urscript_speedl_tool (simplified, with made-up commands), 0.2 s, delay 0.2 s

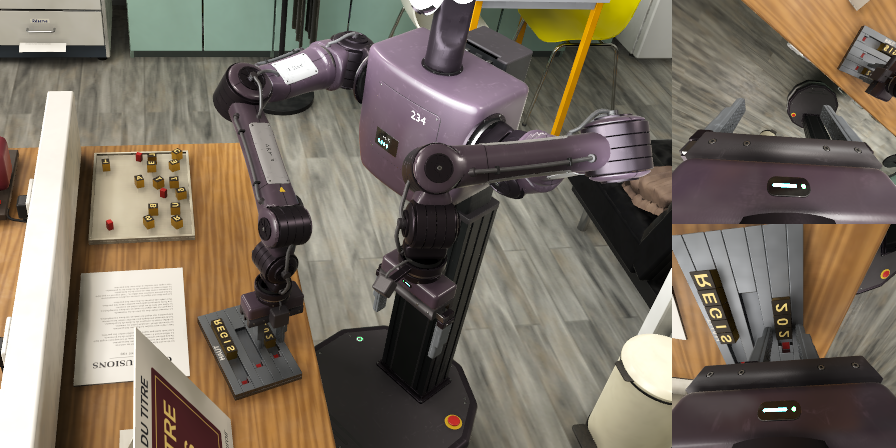R -11 1179 1048, 0 100 0, 89 0 45, 33. L 202 903 848, 0 100 0, -67 0 74, 110. Base. Camera 2029, 6 64 77, 99 -10 0

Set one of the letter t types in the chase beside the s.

right: speedl(in_tool([0.002, 0.000, -0.040, 0.00, 0.00, 0.00]), a=5)
right: rq_move(178)
left: speedl(in_tool([0.000, 0.000, 0.000, 0.00, 0.00, 0.00]), a=5)
left: rq_move(0)
set_base([0.000, 0.000, 0.00])
